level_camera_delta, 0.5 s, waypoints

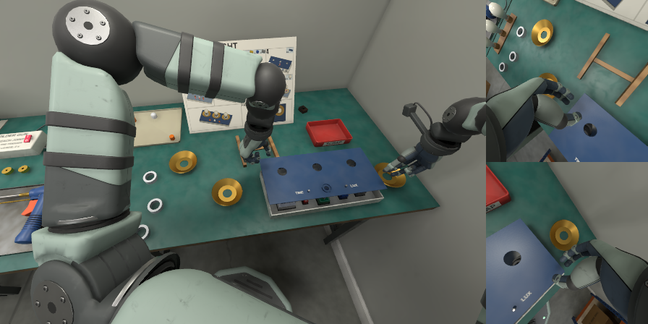R 407 441 289, -53 84 -9, 82 54 17, 25, tips 13 20 104, 20 57 105, 5 58 105, -8 34 55. L 54 441 338, 54 84 6, 83 -55 7, 26, tips 13 -20 104, 20 -58 105, 5 -59 105, -8 -34 55. Base. Head 22 54. Camera 547, 0 81 58, 100 0 0

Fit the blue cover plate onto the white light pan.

R500513501498506502501t500500500i500501500m500500500r500500501 L500514498499494498501t500500500i500500500m500500500r500500500 B499500500
